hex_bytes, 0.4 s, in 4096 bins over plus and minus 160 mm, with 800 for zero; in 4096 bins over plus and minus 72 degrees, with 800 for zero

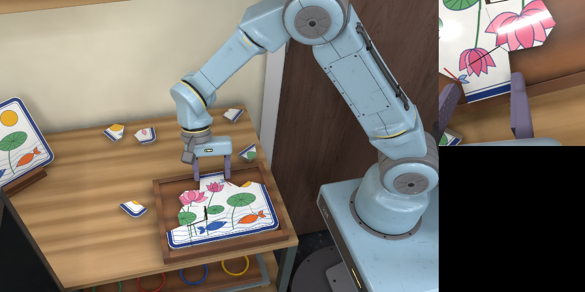R -51 753 620, 4 91 -41, -100 1 -9, 60. Base. Camera 1648, 0 73 69, 100 1 0

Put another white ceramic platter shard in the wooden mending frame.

6C8A4D65B8437307302AE800800800
